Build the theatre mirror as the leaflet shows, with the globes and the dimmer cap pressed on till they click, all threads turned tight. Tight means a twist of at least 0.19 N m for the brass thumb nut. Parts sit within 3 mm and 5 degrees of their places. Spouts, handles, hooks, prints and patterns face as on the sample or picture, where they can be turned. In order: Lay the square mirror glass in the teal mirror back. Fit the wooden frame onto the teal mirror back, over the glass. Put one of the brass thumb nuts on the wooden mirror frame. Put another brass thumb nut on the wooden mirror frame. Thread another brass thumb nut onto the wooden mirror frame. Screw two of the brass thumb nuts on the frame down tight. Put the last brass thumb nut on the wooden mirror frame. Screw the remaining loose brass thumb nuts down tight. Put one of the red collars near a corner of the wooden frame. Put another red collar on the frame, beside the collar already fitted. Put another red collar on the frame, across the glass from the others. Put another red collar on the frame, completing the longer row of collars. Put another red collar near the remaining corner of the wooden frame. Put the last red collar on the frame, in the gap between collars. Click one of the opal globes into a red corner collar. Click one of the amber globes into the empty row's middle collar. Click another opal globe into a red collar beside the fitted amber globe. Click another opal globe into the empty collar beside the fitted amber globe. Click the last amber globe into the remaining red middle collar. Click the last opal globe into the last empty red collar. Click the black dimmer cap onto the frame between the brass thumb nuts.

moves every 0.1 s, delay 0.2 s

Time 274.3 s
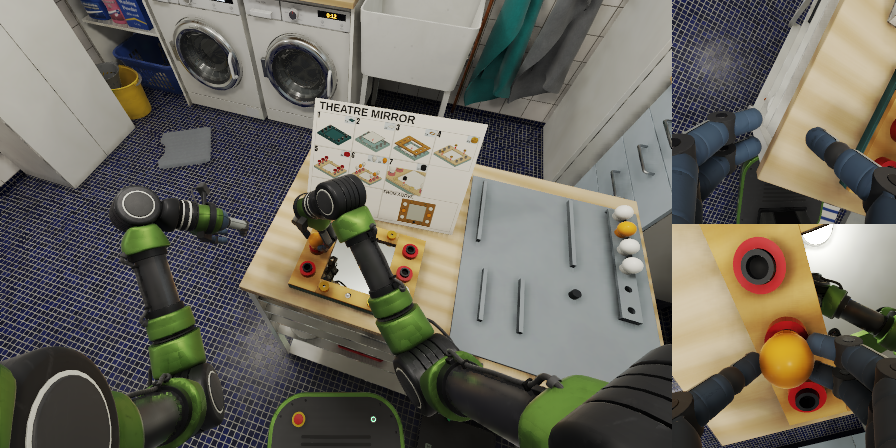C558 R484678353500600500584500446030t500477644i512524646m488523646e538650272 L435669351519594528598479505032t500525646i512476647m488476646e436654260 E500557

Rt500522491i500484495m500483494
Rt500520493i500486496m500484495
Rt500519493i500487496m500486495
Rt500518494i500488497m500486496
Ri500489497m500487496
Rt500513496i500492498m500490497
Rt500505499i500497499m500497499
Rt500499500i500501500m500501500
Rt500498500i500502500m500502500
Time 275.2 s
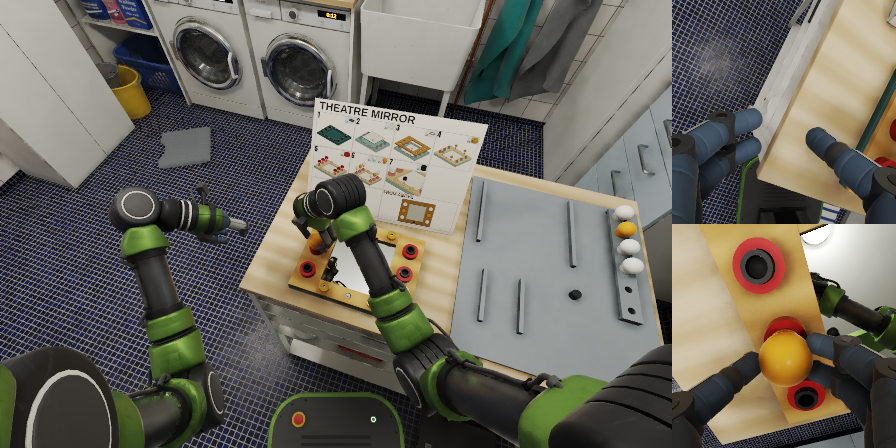C558 R484677353500600500584500446031t500476645i512524646m488523646e538650271 L435669351519594528598479505032t500525646i512476647m488476646e436654260 E500557

Rt500497500i500503500m500503500
Rt500496500i500505500m500504500
Rt500493500i500507500m500508500
hold
hold
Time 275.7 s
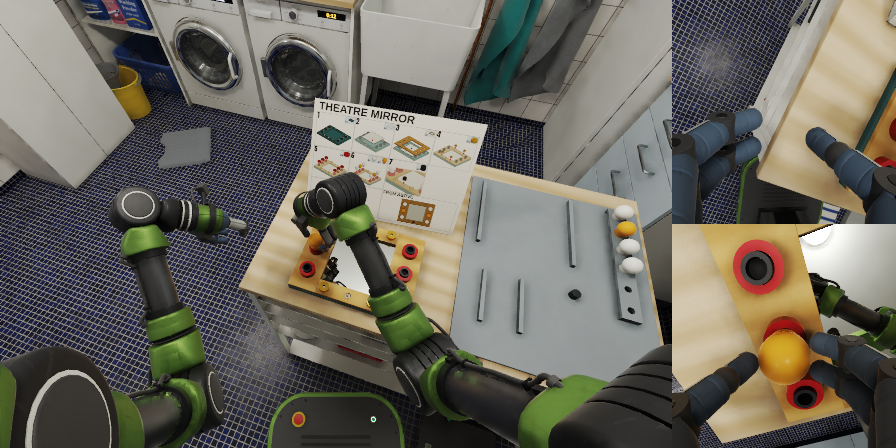C558 R484677353500600500584500446042t500471645i512529646m488528647e537650272 L435669351519594528598479505032t500525646i512476647m488476646e436654260 E500557

Rt500498500
hold
R501499499
R501497499
R502488499
R506480499
R523478498500502500500
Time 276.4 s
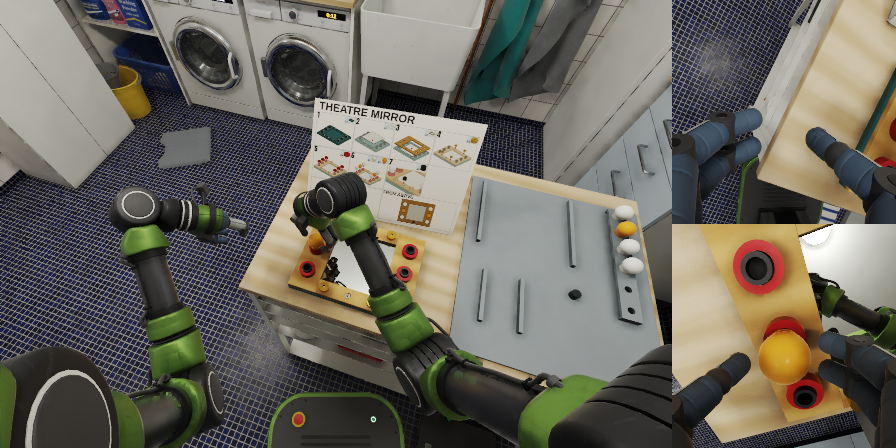C558 R484676353500600500584500446050t500466645i512533646m488533647e537650272 L435669351519594528598479505032t500525646i512476647m488476646e436654260 E500557

R542484496500503500500
R559491495500504500500
R568495494500504500500
R572498493500504500500
R573499493500504500500
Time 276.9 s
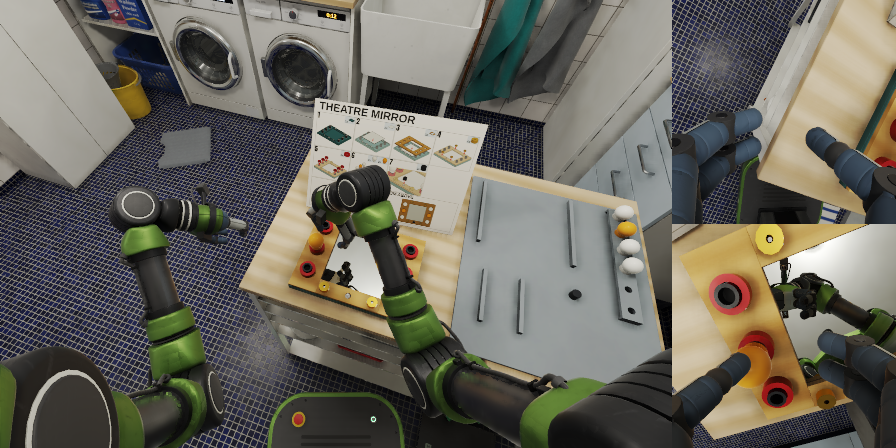C558 R500670352500600500582500443050t500466645i512533646m488533647e543651269 L435669351519594528598479505032t500525646i512476647m488476646e436654260 E500557

R572500494500504500500
R572500494500504500500
R572499494500504499500
R573499493500504499500
R573499493500504499500
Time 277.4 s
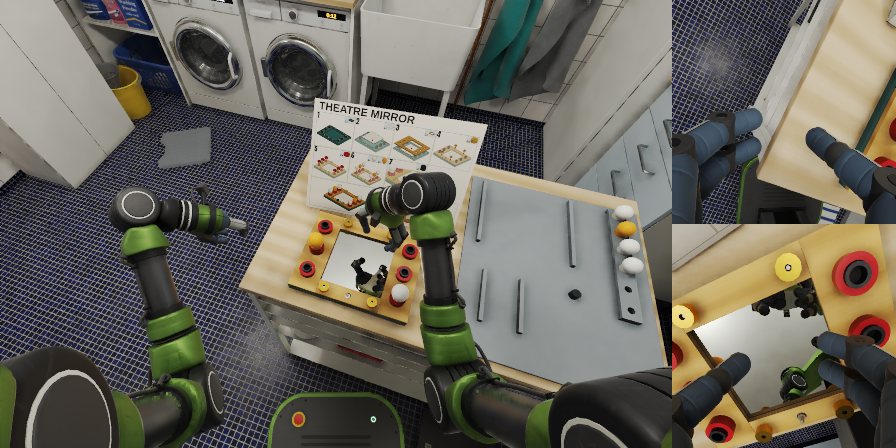C558 R528670350499600500579501439050t500466645i512533646m488533647e550654263 L435669351519594528598479505032t500525646i512476647m488476646e436654260 E500557

R572500493500504499500
R572499494500504499500
R572499494500504499500
R572499494500504500500
R572500494500504500500
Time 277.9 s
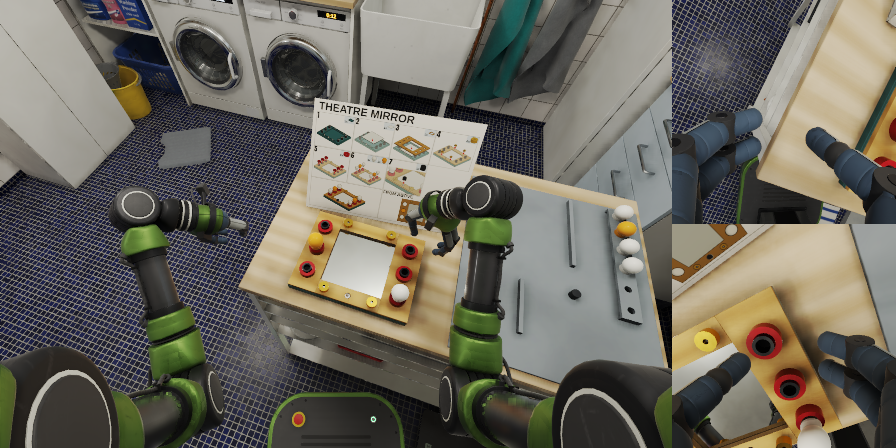C558 R557670348500600500576500435050t500466645i512533646m488533647e556654261 L435669351519594528598479505032t500525646i512476647m488476646e436654260 E500557

R572500493500504500500
R572500494500504499500
R572499494500505499500
R572499494499504499500
R572499494500504499500
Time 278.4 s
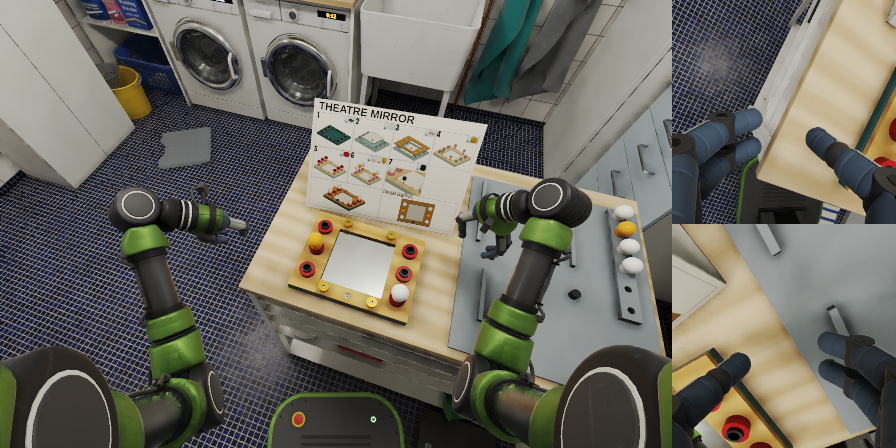C558 R585670346499600501572501431050t500466645i512533646m488533647e563653265 L435669351519594528598479505032t500525646i512476647m488476646e435654260 E500557

R572499493500504499500
R572499493500504499500
R572499493500504500500
R572499494500504500500
R572499494500505499500
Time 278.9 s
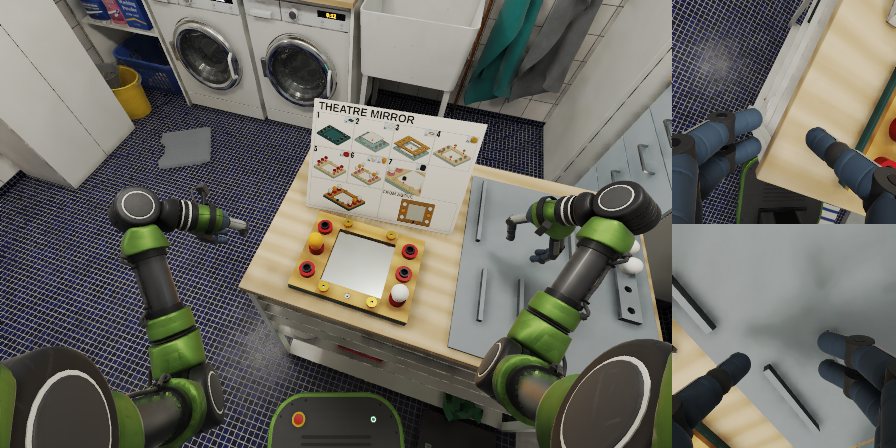C558 R614670344500600500568501427050t500466645i512533646m488533647e575649271 L435669351519594528598479505032t500525646i512476647m488476646e435654260 E500557

R572499494500505499500
R571499493500504499500
R571499493500504499500
R571498493500504499500
R572498494500504499500
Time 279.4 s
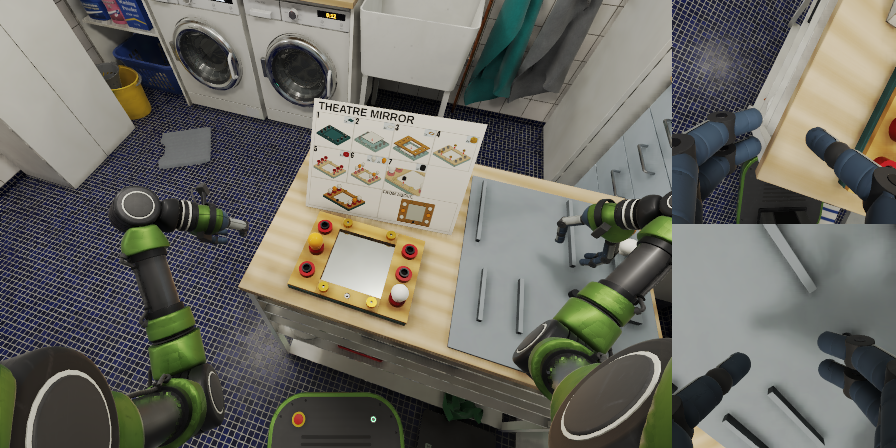C558 R642670342499600500564500423050t500466645i512533646m488533647e591641276 L434669351519594528598479505032t500525646i512476647m488476646e435654260 E500557

R571498494500504499500
R569499493500504499500
R564500494500504499500
R551503494
R537505496501502499500
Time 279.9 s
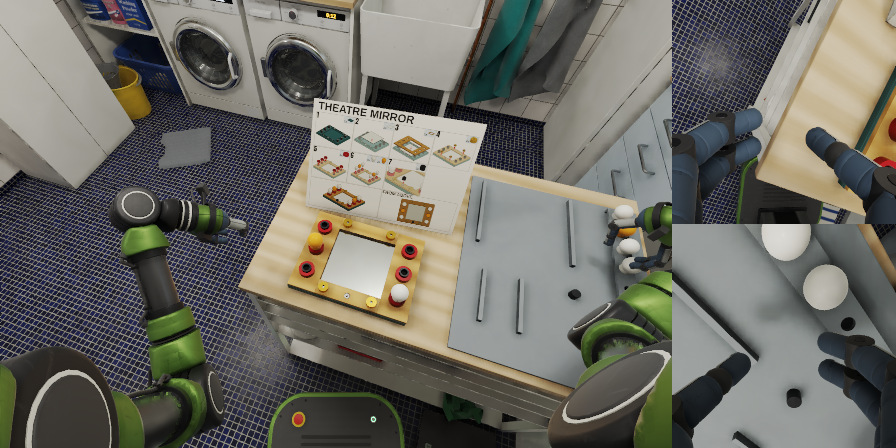C558 R670670340499600500559500419050t500466645i512533646m488533647e609627280 L434669351519594528598479505032t500525646i512476647m488476646e435654260 E500557

R521504497
hold
hold
hold
R499499499
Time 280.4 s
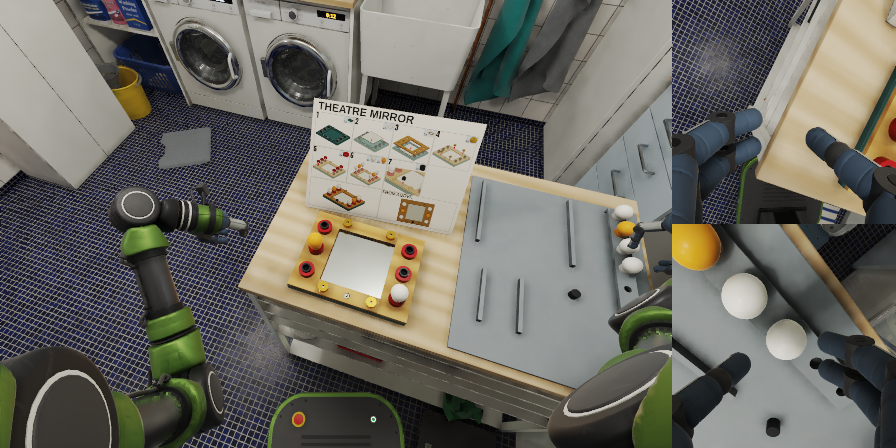C558 R680672339500600500558500418050t500466645i512533646m488533647e616620281 L434669351519594528598479505032t500525646i512476647m488476646e435654260 E500557

hold
hold
hold
R498498499
R497498499
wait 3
R498505498
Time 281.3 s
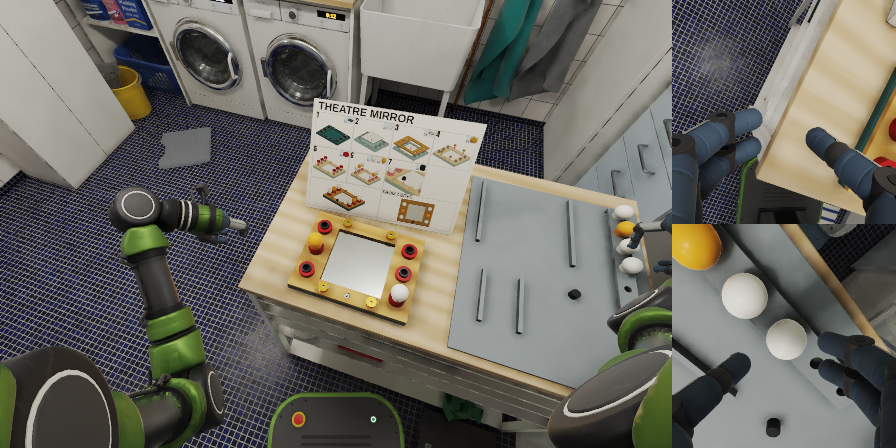C558 R680672339500600500558500418050t500466645i512533646m488533647e615620281 L434669351519594528598479505032t500525646i512476647m488476646e435654260 E500557

R498512498
R497520497
R497524498
R498523498
R498519498
R499511499
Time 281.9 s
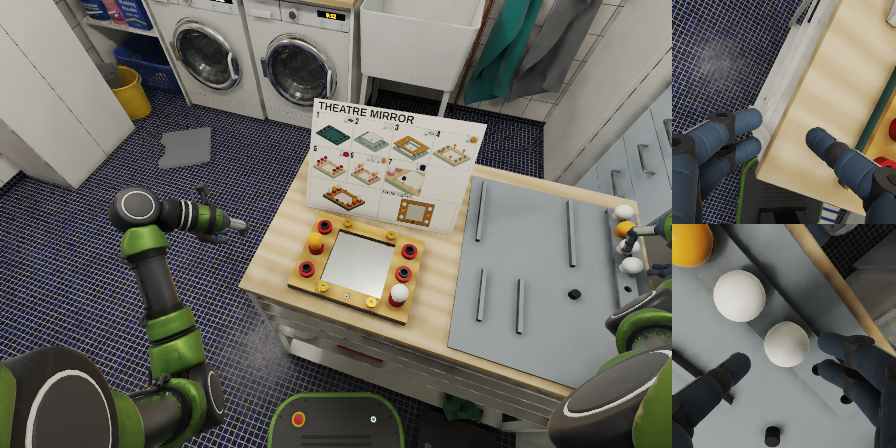C558 R679678339500600500558500418050t500466645i512533646m488533647e615621281 L434669351519594528598479505032t500525646i512476647m488476646e435654260 E500557

R499505499
R499501499500501500500
hold
hold
R499499499500500500500
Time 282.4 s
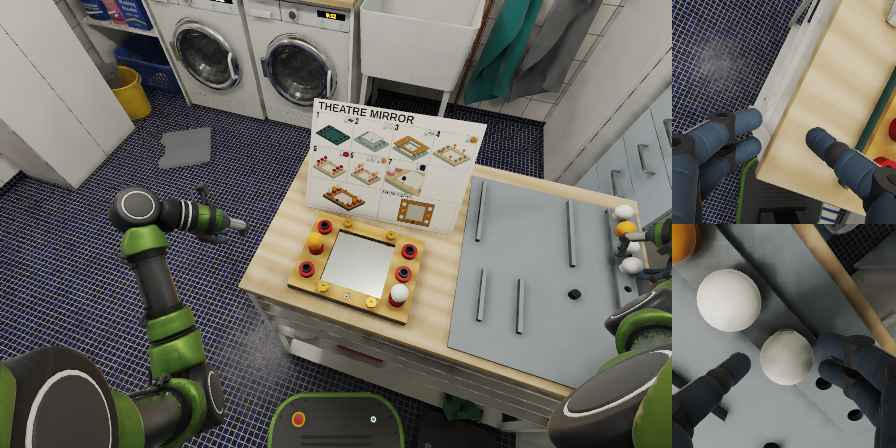C558 R679682339500600500557500418050t500466645i512533646m488533647e615621281 L434669351519594528598479505032t500525646i512476647m488476646e435654260 E500557

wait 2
Rt500504500i500496500m500496500
Rt500507500i500493500m500493500
Rt500510498i500492499m500492499
Rt500502500i500498500m500497500
Rt500503501i500496500m500495500
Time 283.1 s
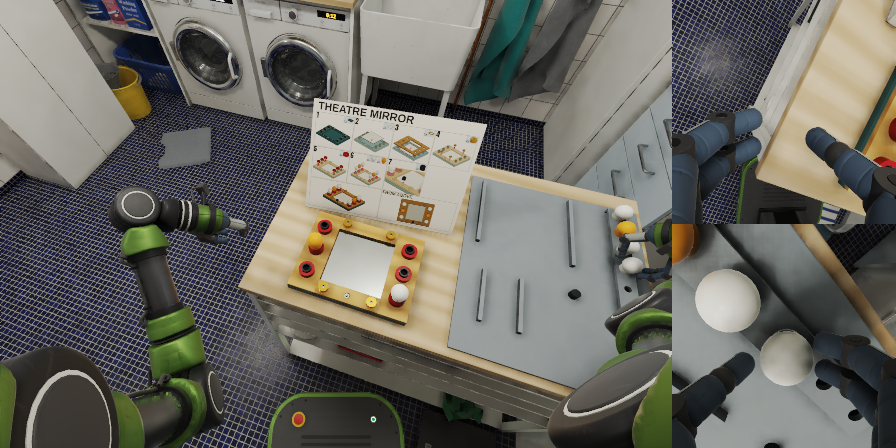C558 R679682339500600500557500418038t500472645i512527646m488528646e615621281 L434669351519594528598479505032t500525646i512476647m488476646e435654260 E500557

Rt500507499i500494499m500494499
Rt500523492i500482495m500482495
Rt500504499i500497499m500497499
Rt500514495i500488496m500487496
Rt500524490i500479493m500479493
R499497499t500523490i500481493m500480493
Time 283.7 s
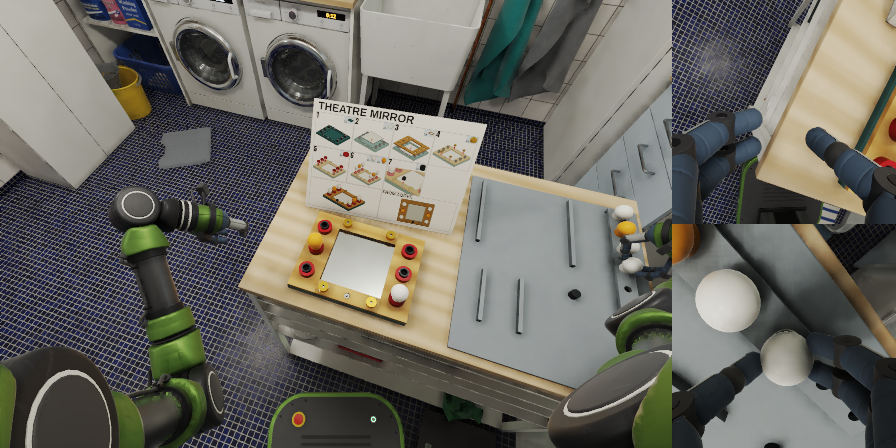C558 R679682339500600500557500418031t500477645i512524646m488524646e615621281 L434669351519594528598479505032t500525646i512476647m488476646e435654260 E500557

R499487499t500521492i500482495m500482494
R497476499t500519493i500484495m500484495
R488463499500499500500t500517494i500485496m500485495
R475457499500498500500t500516495i500486496
R457464499500497500500m500486496
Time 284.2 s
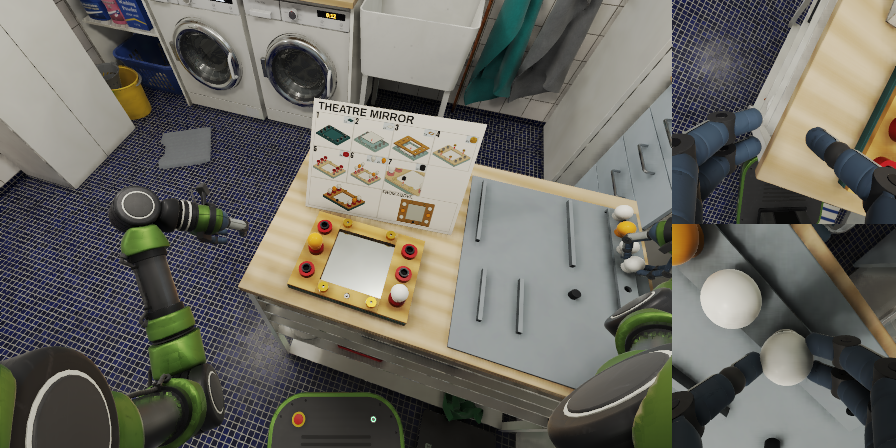C558 R679678339500600500557500418029t500478644i512523646m488523646e614622280 L434669351519594528598479505032t500525646i512476647m488476646e435654260 E500557

R442477498500496500500t500515495i500487496m500487496
R432489498500495500500t500515495
R428495498500494500500t500514496i500488497
R427498498500494501500m500488497
R426499498500495501500t500513496
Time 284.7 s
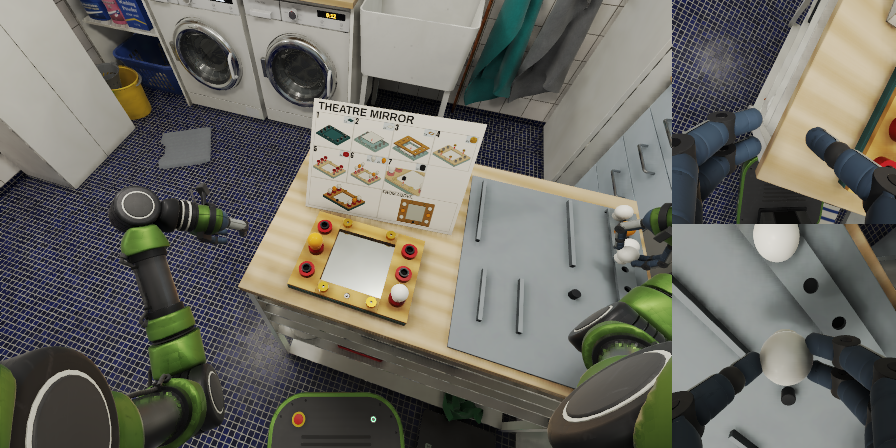C558 R661668339501600501561500421029t500477644i512523646m488523646e600635277 L434669351519594528598479505032t500525646i512476647m488476646e435654260 E500557

R426499498500495501500i500489497m500489497
R426499498499495501500t500512496
R427499498499494501500t500511497i500490497m500490497
R427499498500494500500
R427499498500494500500i500491497
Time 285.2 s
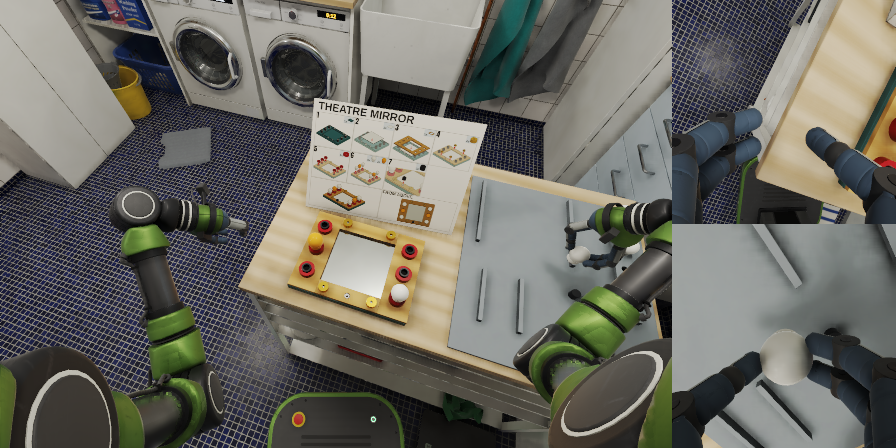C558 R632668339500600500567500426030t500477644i512523646m488523646e582646272 L435669351519594528598479505032t500525646i512476647m488476646e435654260 E500557

R427499498500495501500t500510497m500491497
R427499498500495501500
R427500498500495501500
R427500498500494501500
R427500498500494501500t500511497
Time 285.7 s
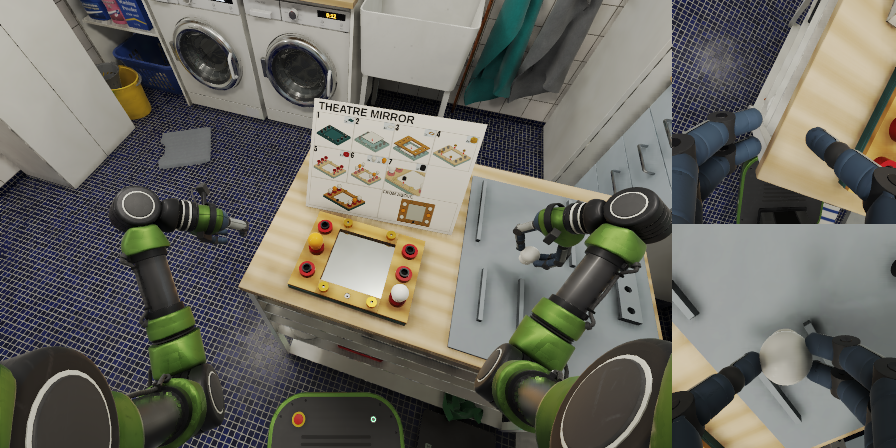C558 R603668338501600500572500431030t500477645i512523646m488523646e567652265 L435669351519594528598479505032t500525646i512476647m488476646e435654260 E500557

R427499498500494501500
R428499498500495500500
R428499499500495501500
R428499499500495501500
R428500498500495501500
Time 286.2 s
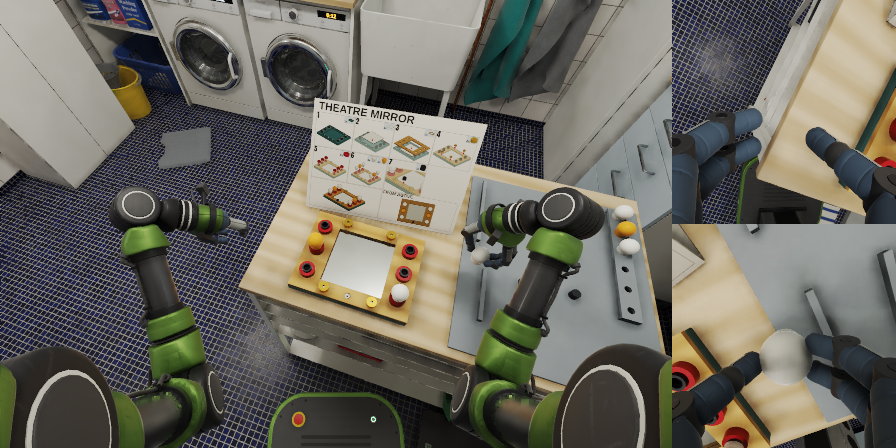C558 R575668338501600500577499437030t500477645i512523646m488523646e557654257 L435669351519594528598479505032t500525646i512476647m488476646e435654260 E500557

R428500498501495501500
R428500498501494501500
R428499498501494501500
R428499498500494501500
R427499498500495501500
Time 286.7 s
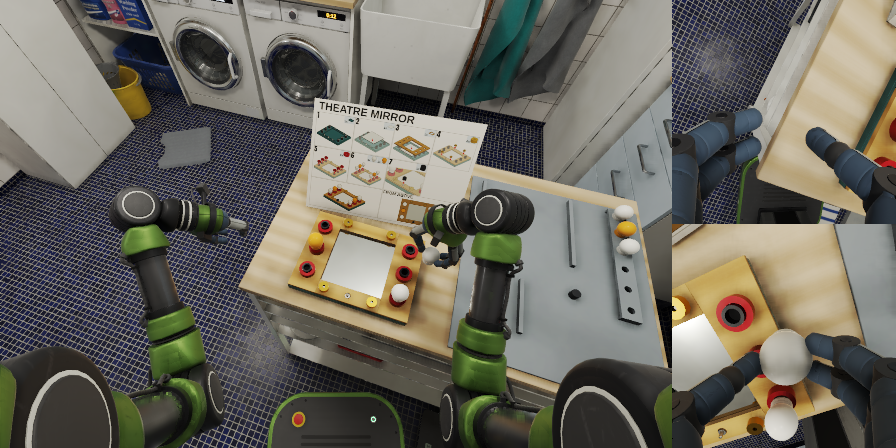C558 R546668338500600500582500442030t500477645i512523646m488523646e553655253 L435669351519594528598479505032t500525646i512476647m488476646e436654260 E500557

R427500498500495500500
R428500499500495500500
R428499499500494501500
R428499499500494501500
R428499498501494501500
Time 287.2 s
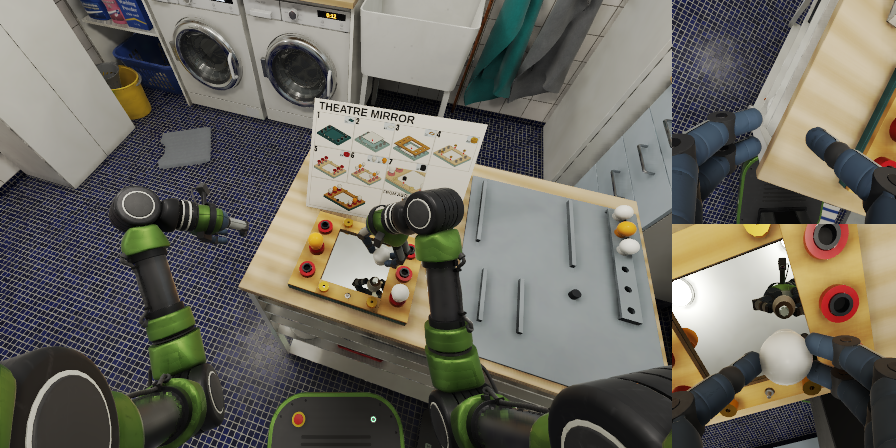C558 R517668338501600500586499448030t500477645i512523646m488523646e549655257 L435669351519594528598479505032t500525646i512476647m488476646e436654260 E500557

R428500498501495501500
R431502498500495501500
R436505498500495501500
R451510498
R468515498
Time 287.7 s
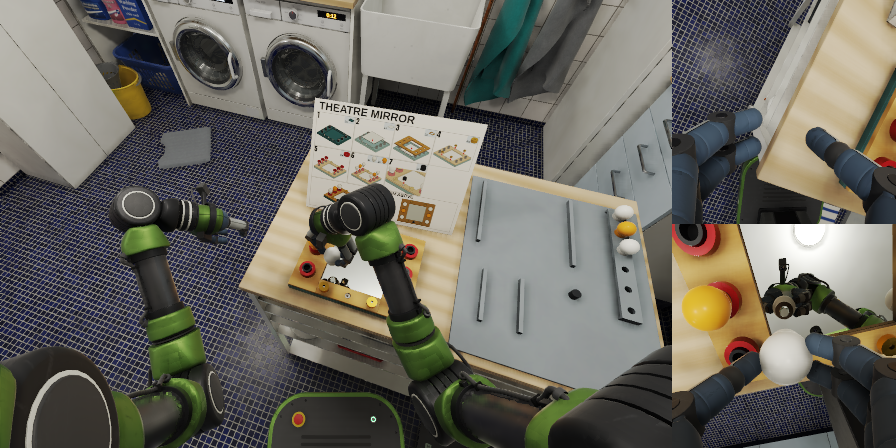C558 R489668338501600500589499455030t500477645i512523646m488523646e541653264 L435669351519594528598479505032t500525646i512476647m488476646e436654260 E500557

R484513498
hold
hold
hold
hold
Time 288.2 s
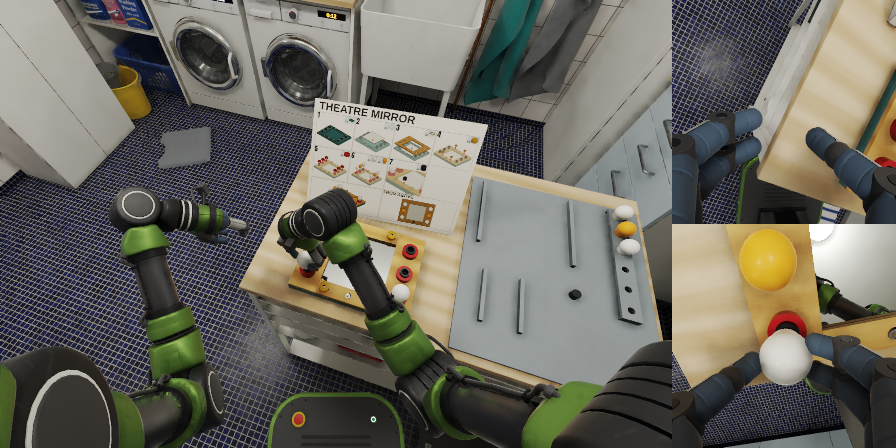C558 R478672337500600500590500457030t500477645i512523646m488523646e538652265 L435669351519594528598479505032t500525646i512476647m488476646e436654260 E500557

hold
hold
R502500500
R503500500
hold
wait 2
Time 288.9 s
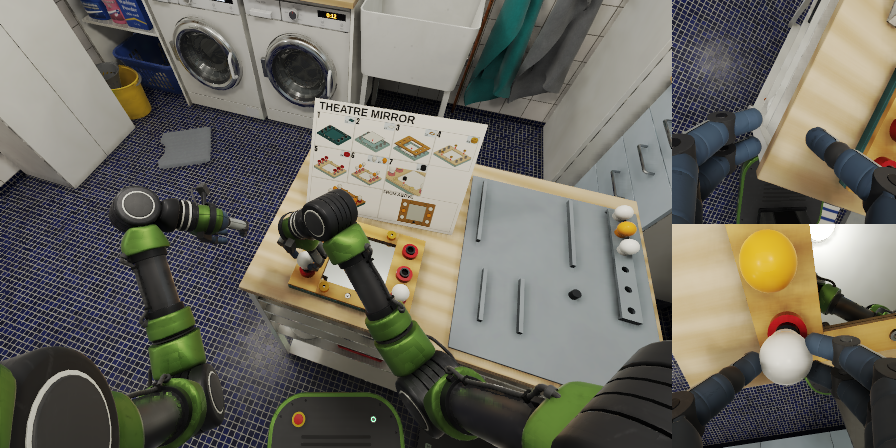C558 R478673338500600500590500457030t500477645i512523646m488523646e539652265 L435669351519594528598479505032t500525646i512476647m488476646e436654260 E500557

R501501499
R501502499
R501503499
R501503499
hold
R500501498
